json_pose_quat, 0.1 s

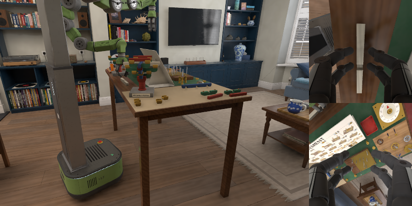R 678 -5 1240, 0 0 -100, 75 67 0, 43, tips 18 -29 147, 18 30 147, -18 29 147, -18 -29 147. L 357 -9 877, 0 0 -100, 96 -28 0, 28, tips 18 22 147, 18 -22 147, -18 -22 147, -18 22 147. Base. Camera -374 -1376 1158, 58 75 -33, 79 -62 -1
{"right": {"position": [0.678, -0.005, 1.240], "rotation": [0.002, -0.409, -0.913, 0.002], "gripper": 0.043, "thumb": [0.018, -0.029, 0.147], "index": [0.018, 0.030, 0.147], "middle": [-0.018, 0.029, 0.147], "ring": [-0.018, -0.029, 0.147]}, "left": {"position": [0.357, -0.009, 0.877], "rotation": [0.002, 0.801, 0.599, 0.000], "gripper": 0.028, "thumb": [0.018, 0.022, 0.147], "index": [0.018, -0.022, 0.147], "middle": [-0.018, -0.022, 0.147], "ring": [-0.018, 0.022, 0.147]}, "base": [0.000, 0.000, 0.000]}

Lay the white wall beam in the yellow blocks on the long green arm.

{"right": {"position": [0.677, -0.004, 1.240], "thumb": [0.018, -0.030, 0.147], "index": [0.018, 0.029, 0.147]}, "left": {"position": [0.358, -0.009, 0.877], "ring": [-0.018, 0.022, 0.146]}}
